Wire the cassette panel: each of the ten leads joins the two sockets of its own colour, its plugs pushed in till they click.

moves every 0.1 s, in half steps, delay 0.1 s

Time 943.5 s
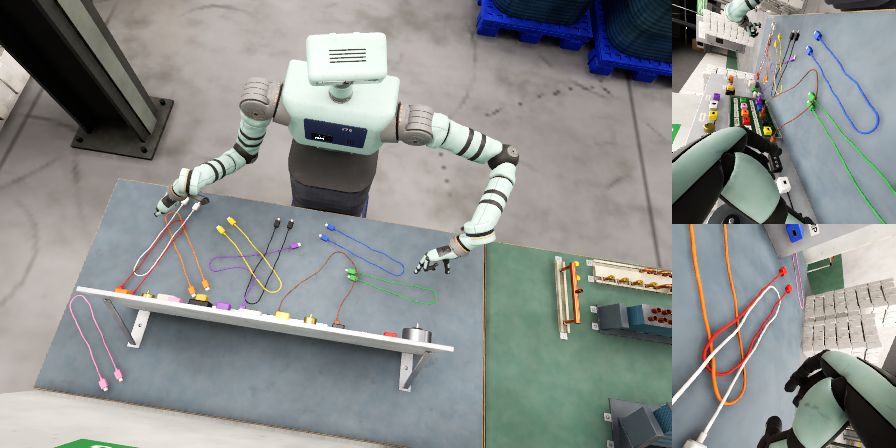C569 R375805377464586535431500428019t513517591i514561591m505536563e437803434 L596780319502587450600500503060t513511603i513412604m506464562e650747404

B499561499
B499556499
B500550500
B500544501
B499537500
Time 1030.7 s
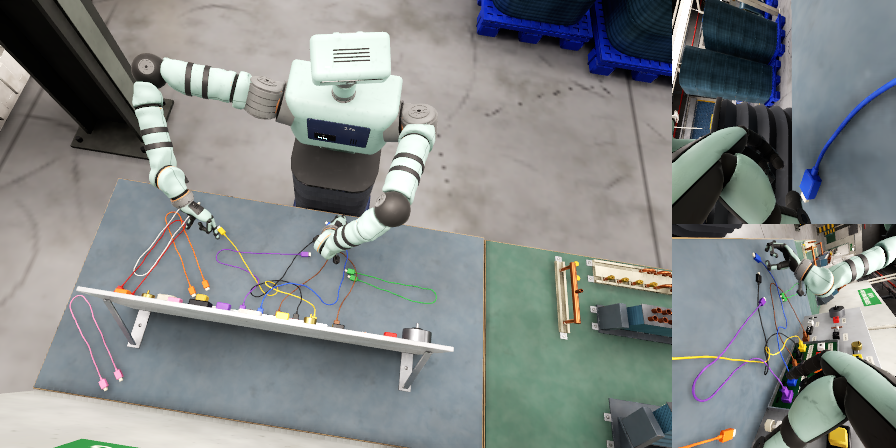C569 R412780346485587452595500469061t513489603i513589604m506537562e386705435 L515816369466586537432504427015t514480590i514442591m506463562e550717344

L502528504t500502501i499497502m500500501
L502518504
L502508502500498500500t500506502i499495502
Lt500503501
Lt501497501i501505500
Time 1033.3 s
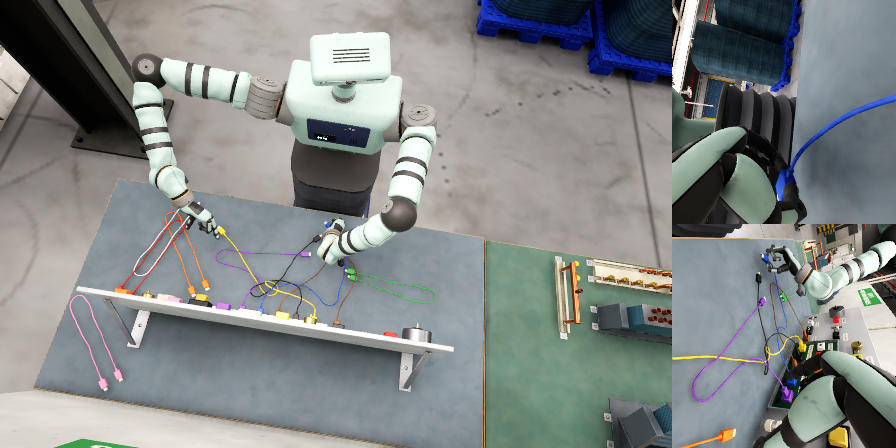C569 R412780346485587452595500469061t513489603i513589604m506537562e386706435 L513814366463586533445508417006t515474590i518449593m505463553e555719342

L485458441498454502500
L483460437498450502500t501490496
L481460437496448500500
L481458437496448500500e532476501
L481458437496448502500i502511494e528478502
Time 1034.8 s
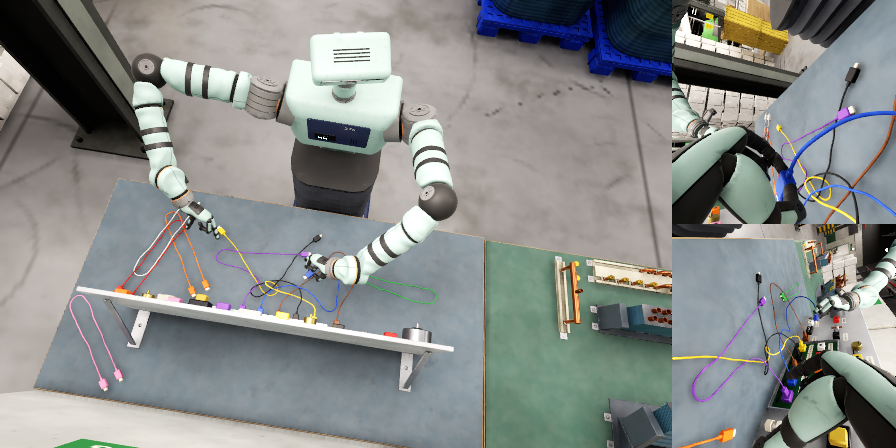C569 R412780346485587453595500469061t513489603i513589604m506537562e386705435 L498785316463587467566500425006t514475590i515449592m505462552e574700344

Lt501490496i502511494
hold
Lt500490495
hold
B500498500
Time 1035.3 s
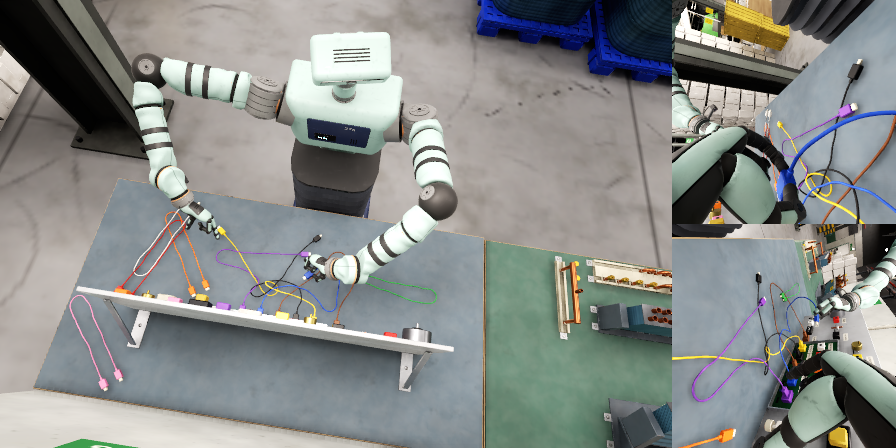C569 R412780346485587452595500469061t513489603i513589604m506537562e386705435 L497785316463587466567500426006t514475590i517449592m505462552e574700344

B500493500
B500485500
B500476500
B500468500
B500461500
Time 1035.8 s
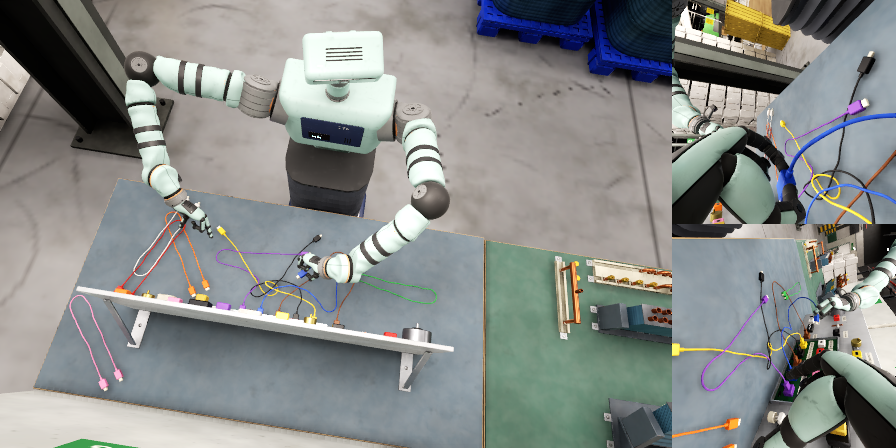C569 R406779347484587453595500469061t513489603i513589604m506537562e380705436 L490785317463586467567500426006t514475590i517449592m505462552e568700345

B500454500
B500448501
B500443501
B500439500
B500436500
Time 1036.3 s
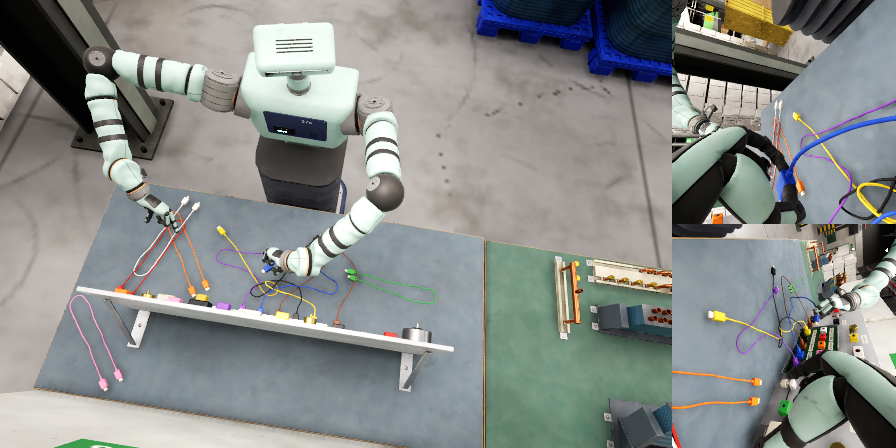C569 R377780351485587453595500470061t513489603i513589604m506537562e354705439 L462785321463587466567500426006t514475590i517449592m505462552e542700348

B500433501
B500431501
B500431500
B500432500
Lt502490496 B500434500
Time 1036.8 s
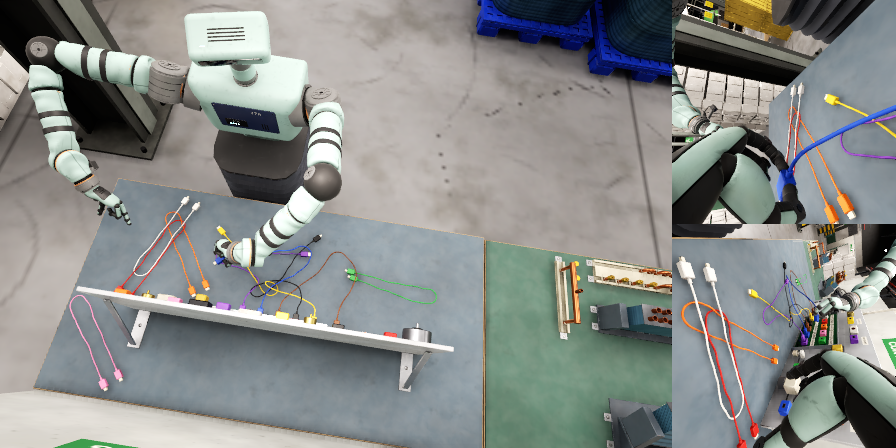C569 R339780356485587452595500470061t513489603i513589604m506537562e317705444 L424785326463587466567500426006t514475590i517449592m505462552e505700354

B500437500
B500441500
B500445501
B500451501
B500457500
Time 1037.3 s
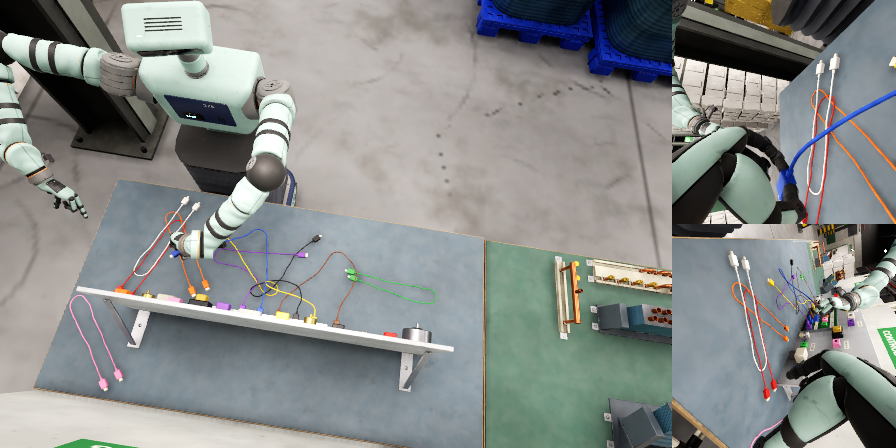C569 R306780360485587452595500470061t513489603i513589604m506537562e283705448 L392785330463587466567500426006t514475590i517449592m505462552e471700358

B500464500
B500472500
B500480500
B501488500
hold
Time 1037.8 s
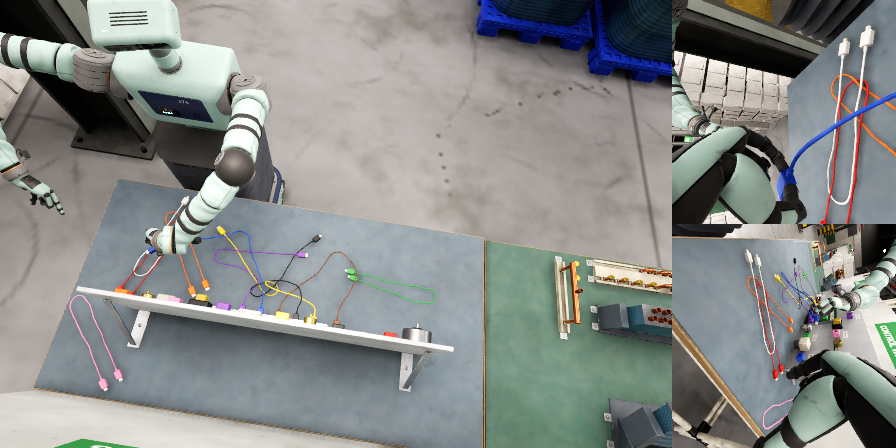C569 R290780362485587452595500470061t513489603i513589604m506537562e265705451 L375785333463587466567500426006t514475590i517449592m505462552e453700361

hold
hold
hold
hold
hold
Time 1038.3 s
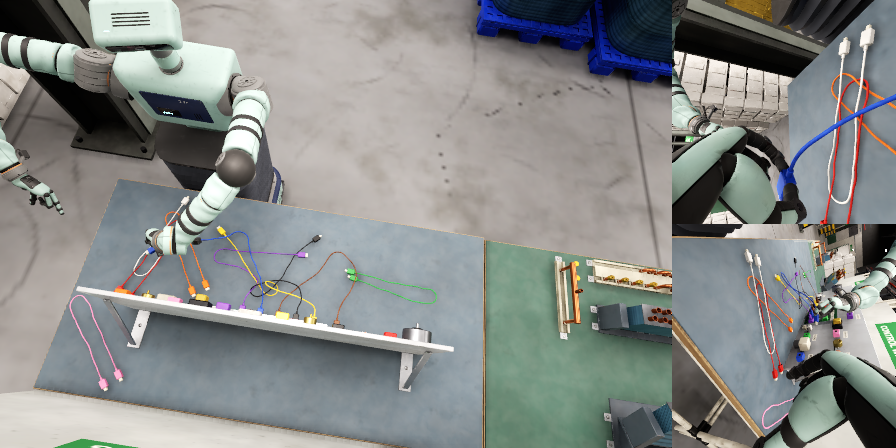C569 R291780362485587452595500470061t513489603i513589604m506537562e264705451 L376785332463587466567500426006t514475590i517449592m505462552e452700361

hold
hold
hold
hold
hold
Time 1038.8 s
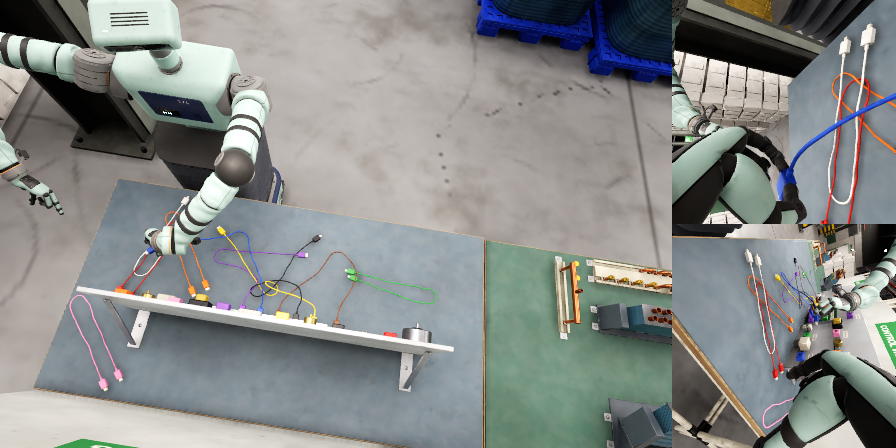C569 R290780362485587452595500470061t513489603i513589604m506537562e264705451 L375785332463587466567500426006t515475590i517449592m505462552e452700361

hold
R514500497496500500500 L498504498500494500500
R529506489492500503500 L495514492500486500500
R552514477488498505500e502488452 L492526483500474500500
R573520466482498506500 L488538473500462500500
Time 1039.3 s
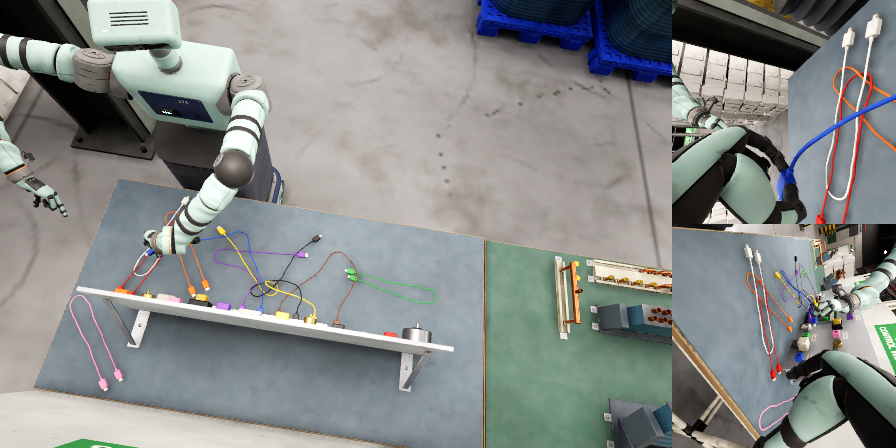C569 R294781360484584449595500470061t513489603i513589604m506537562e264704448 L374788331466587464573500431006t515475590i517449592m505462552e451701360

R589526458478498506500 L483548467500454500500i501512492
R596528454477496508500 L479552466498450500500t502487494i501514491
R600528453475496508500 L479552464498450502500t502485492i501516489
R602528453474496506500 L481548463498452502500t502482491i501517488
R602530453474496506500 L485538463498462500500t502480489i502519486
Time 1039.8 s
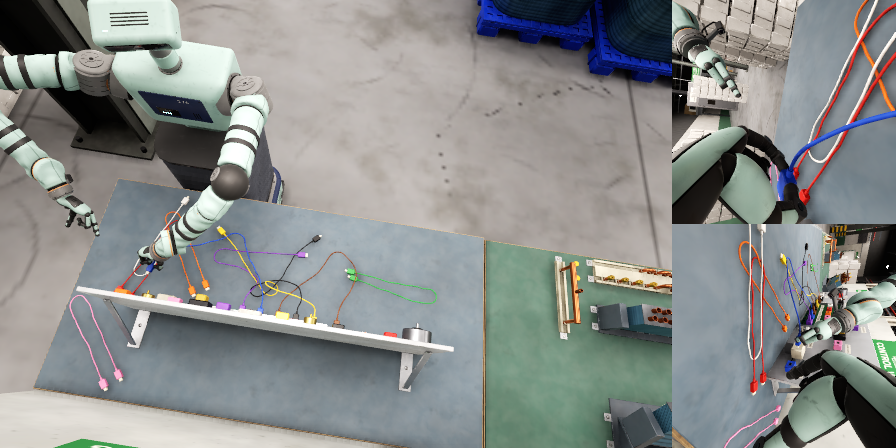C569 R319790347481571432596500473061t513489603i513589604m506537562e268705423 L369802320484587453595500469007t515475590i517449592m505462552e447713358

R600532453474498506500 L489528461498472500500t503478488i504521485
R598530453474498506500 L491516463500484500500
R594530452474496506500e565562410 L495504466
R580528451474496506500 L498496474t502480488i505519486
R562526451474496506500 L499496486t501484491i504516489
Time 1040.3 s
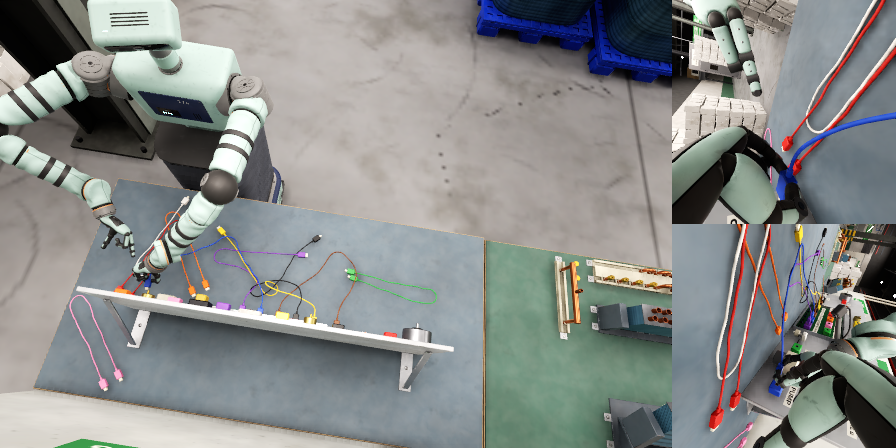C569 R346800331479551416597500476061t513489603i513589604m506537562e285722391 L366808309493587451599500486007t516475591i515449592m505462552e437721358

R542522452474496506500 L500498496t500488494i503512493m500499499
R524518458478498506500 L502498500498500500500t499490495i502510494
R514512471484498503500e527528482 L502496502m500500501
R508506481490498503500e517516489 Lt500490496
hold
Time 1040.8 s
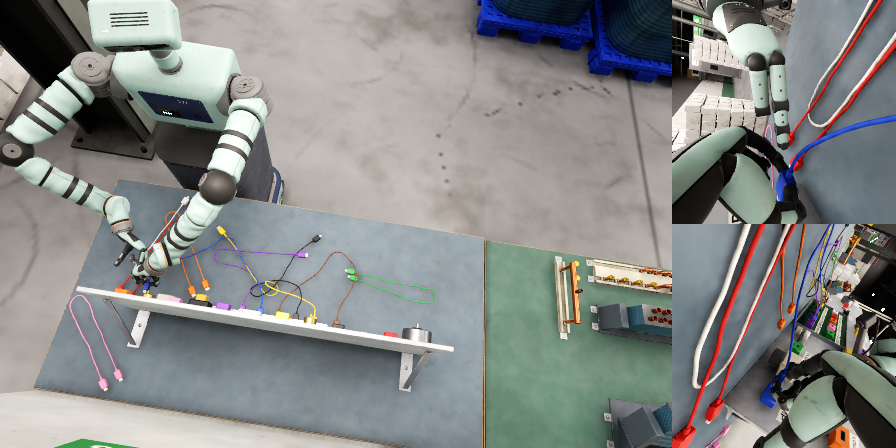C569 R353804321479535409597500478061t513489603i513589604m506537562e293733385 L366808308493587450599500486007t514475590i515449592m505462552e437721358

hold
R500496502498500500500
hold
hold
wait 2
R502496500
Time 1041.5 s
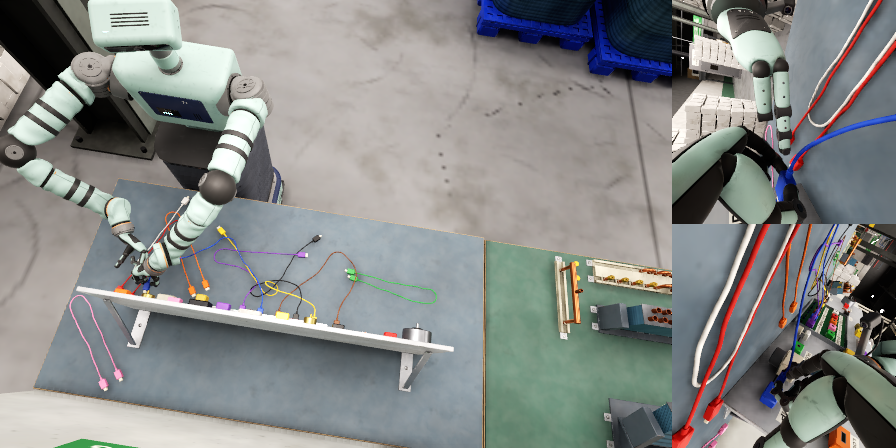C569 R353805321479534408597500478061t513489603i513589604m506537562e293734386 L366808308493587450599500486007t514475591i515449592m505462553e437721358

R502498500
hold
hold
hold
L502496496496502502500
L503496490492504503500
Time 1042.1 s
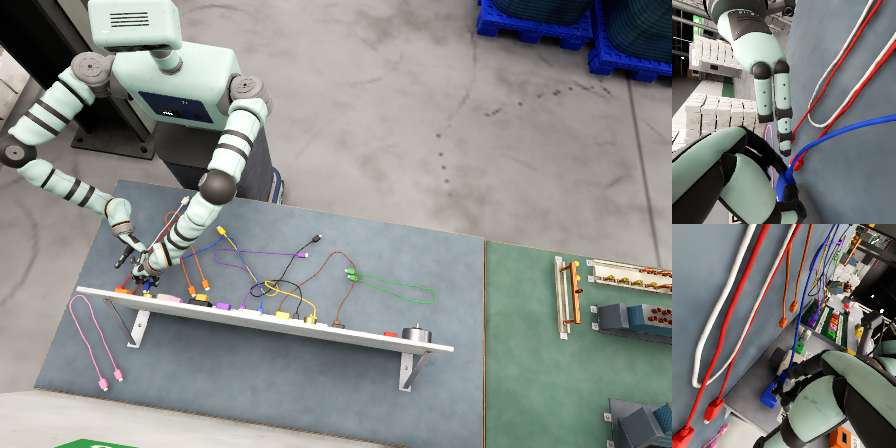C569 R353805320479534408597500478061t513489603i513589604m506537562e293734385 L366808308493586450599500486007t514475591i515449592m505462553e438722358

L503496490494504501500
L501498492496504500500
L499496492
L499496492
L499496492
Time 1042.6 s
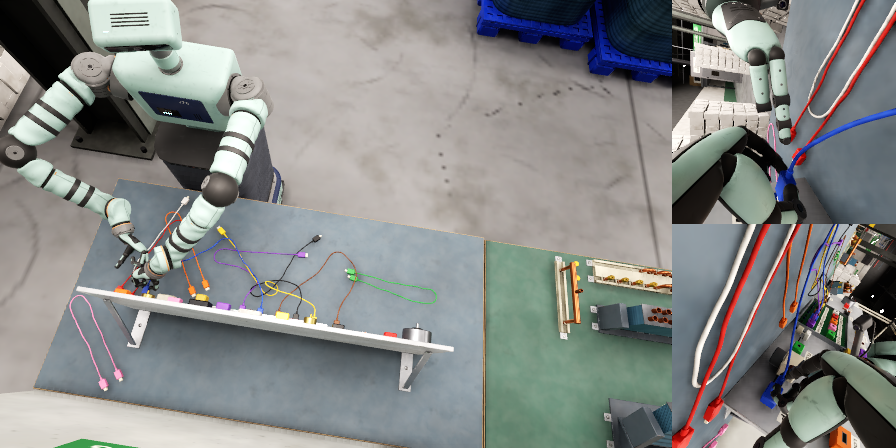C569 R353805320479534408597500478061t513489603i513589604m506537562e293734385 L366808305491584447598500483007t514475591i515449592m505462553e438724358

L501496494
Lt500487494i502513493
Lt500485492i503515491
Lt501483491i504516489
Lt501481490i504518488
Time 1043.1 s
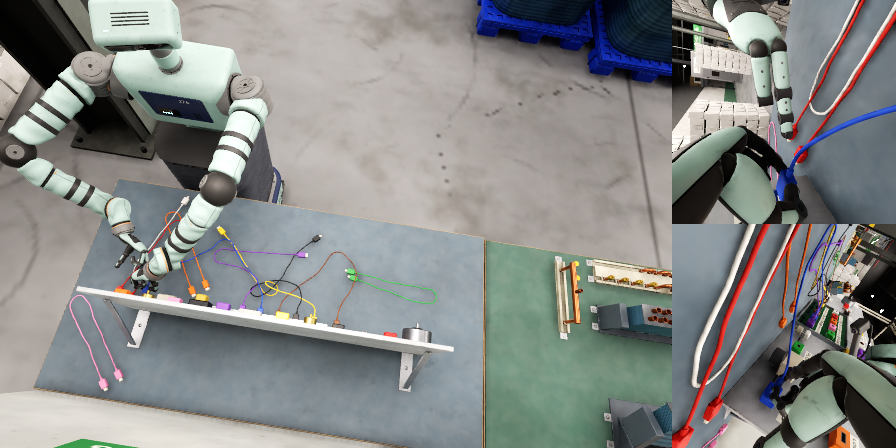C569 R353805321479534408597500478061t513489603i513589604m506537562e293734385 L366808304490584447598500482007t515475590i515449592m505462553e436724358

R502498498 Lt501478487i504521485
R501498488
R502500478
R503502470
R505502469
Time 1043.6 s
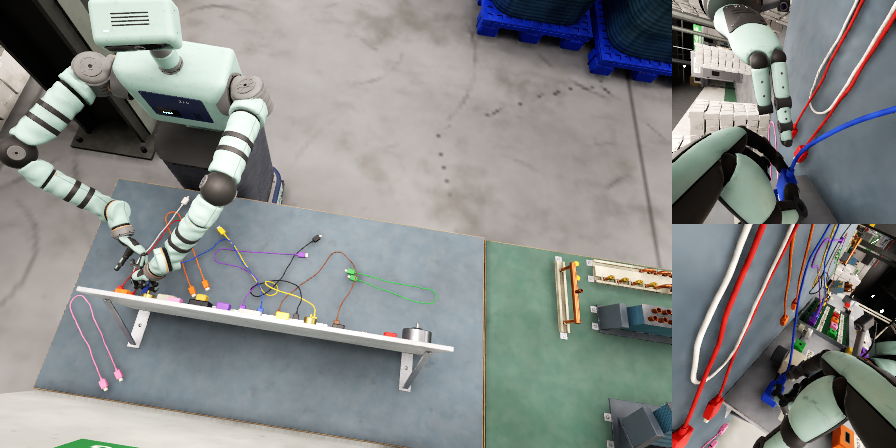C569 R353805317479534408597500478061t513489603i513589604m506537562e295735384 L366808304490584447598500483007t515475590i516449592m505462553e437724358

R504500476
R503500484 L502498498498500502500
R503500490i499500500e513498493 L502498496
R501498490 L500498496500500500500
R497496486 L499498494
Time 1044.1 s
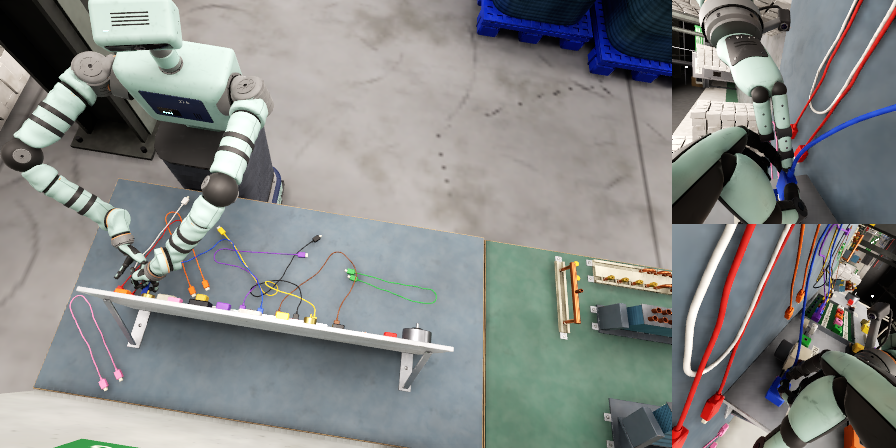C569 R354806312479534408598500478061t513489603i513589604m506537562e298735383 L366808304490584446598501482007t515475591i516449592m505462553e437725358

R494498482
R492498479 L499500492
R490498475
R490498473
R489498471i497496501 L497500490
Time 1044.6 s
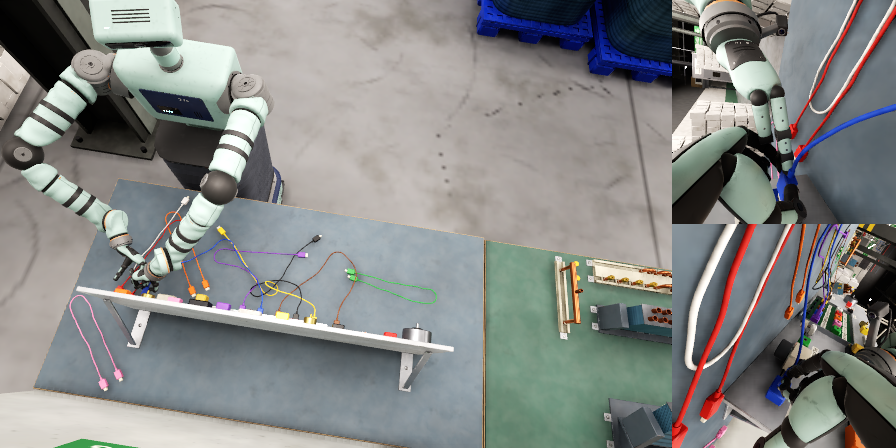C569 R354806311482534408598500480062t513490603i514592603m505537562e298735383 L366808304490584447598501482007t514475591i516449592m505462553e436725358

R489498471m500499500
Ri496493502
Ri496491503
Ri496489504m500499499
Ri496488504 L496500498
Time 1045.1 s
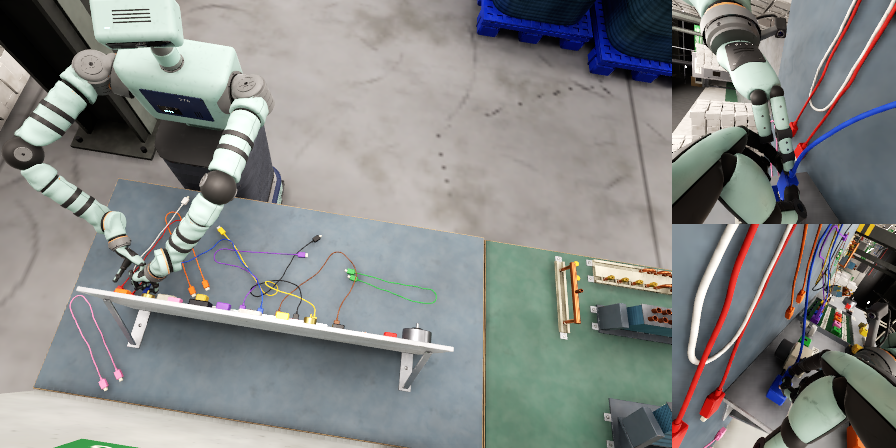C569 R353806309483534408598500482063t513490603i514595602m505537563e298735383 L366808302490584446598501483007t514475591i516450592m505462553e435726358

Ri496488504
Ri497488504
Ri497487504
Ri497487504
R492496483i497486504 L499500506502496496500
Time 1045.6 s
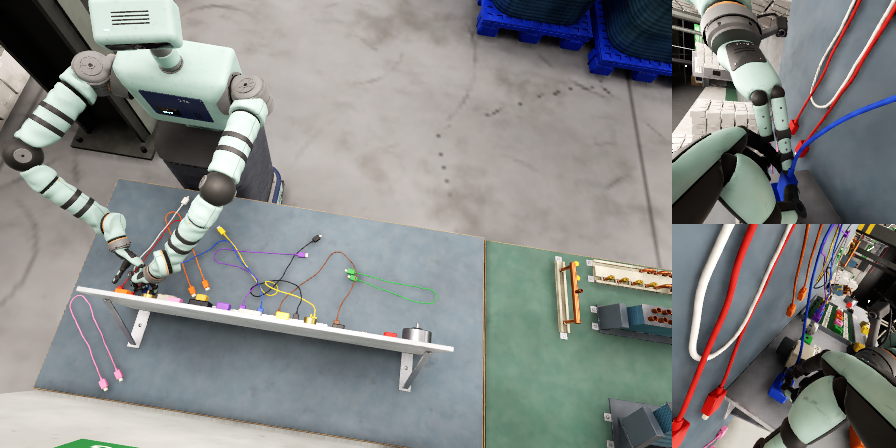C569 R353806309483535408598500481062t513490603i513592603m505536562e298735383 L366808302490584446599501483007t514475591i516449592m505462553e436725358

R490496479i497486504m500501500 L497498506503492492500
R490494477i497486504 L496498504503494494500
R490494475i497485504
Ri496484504
Lt502477484i504520485
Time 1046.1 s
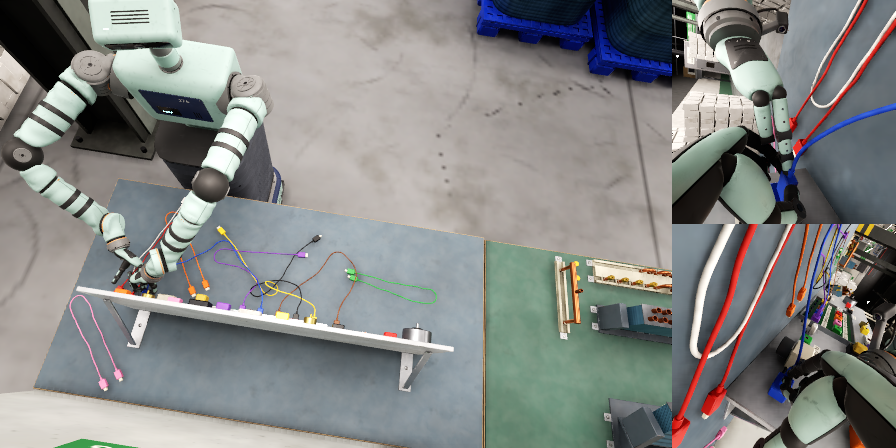C569 R353806308484535408598500482062t513490603i514592603m505537562e298735383 L366808302495585447599497487007t514475592i516450592m505462553e431723359

Ri496483504
Ri496482504
R492496477 Lt502480487i504518488
R496494498i496481504 L500498502t501491496i502508496
R502490524e496492500 L502498500t500501500i501500500
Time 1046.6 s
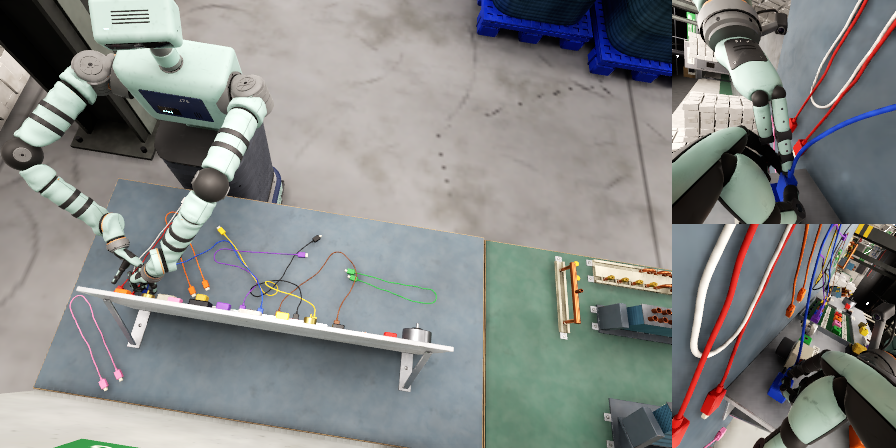C569 R353806309484535408599500483061t513490603i514590603m505537562e298735383 L366808302495585448599497487007t514475592i515449592m505462553e431723359

R500486546e486486505 L504498500i500499500
R499478562i500502500 Lt499502500i499498500
R494462567i502512498 L503494510t499503500i499498500
R490448567i503513497 L506490518
R485432559e462448529 L509484529t499506499i499493499m500501503
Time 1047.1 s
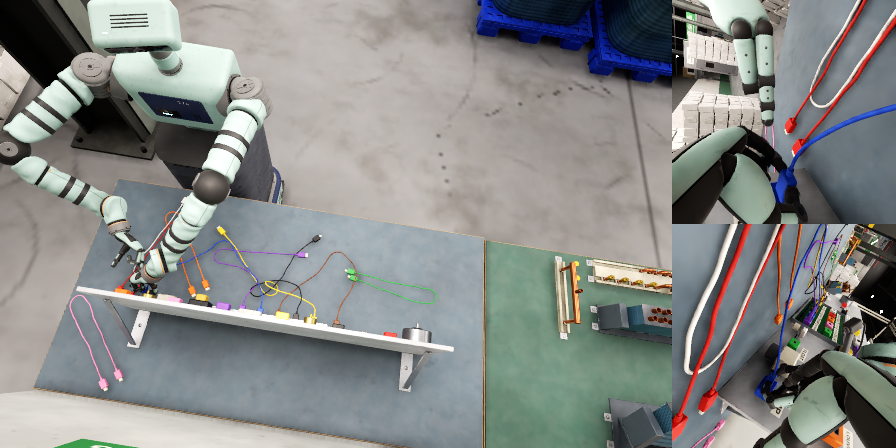C569 R351798324479534408598500478058t513490603i512584605m505537562e289729388 L366807303496585448599497487011t513478591i515446593m505462553e433721359

R480416552e463432535 L513478537t500506499i499492499m500500505
R476406546i500504499e462428545 L533476531t500504499m500500505
R474402542e461428556 L554480521502500500500m500500505
R475406540e463432559 L581492507502500502500m500501504
R479414536e471440561 L602504495502500502500m500501504
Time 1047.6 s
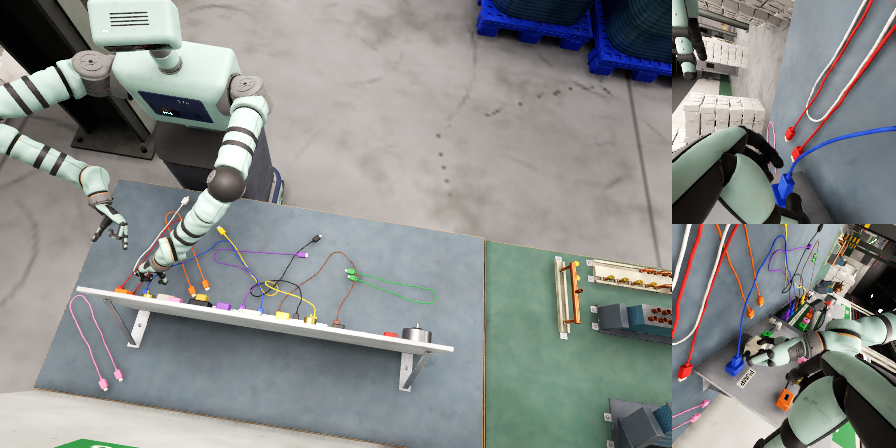C569 R345776336479534408597500478060t513490603i513588604m505537562e280713398 L375803309496585448599497487020t513483590i514439592m505463559e444715357

R486434527e478458550 L604512491504502502500
R491456517e487472533 L596520492
R495474508e495484516 L568526494502500502500
L538534501
L512530503
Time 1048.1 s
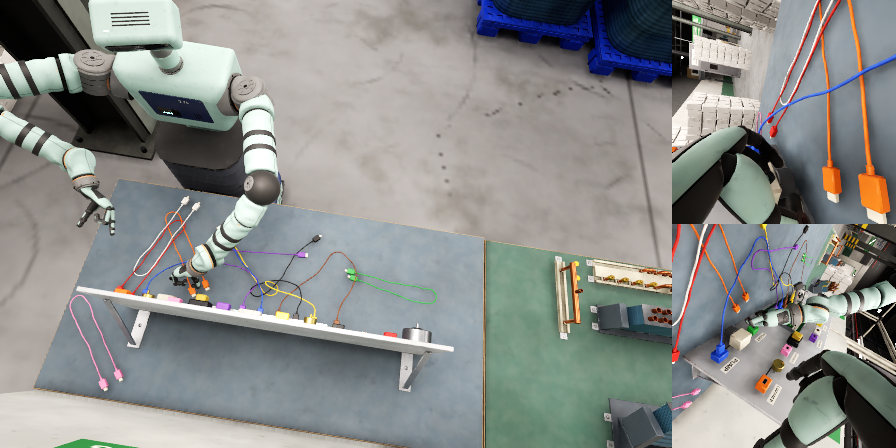C569 R342764341479534408597500478060t513490603i513588604m505537562e275702410 L398809308494586450599500486020t513483590i514439592m505464562e466719358

L498520502500500502500
L496512504
L498502504500500500500
hold
hold
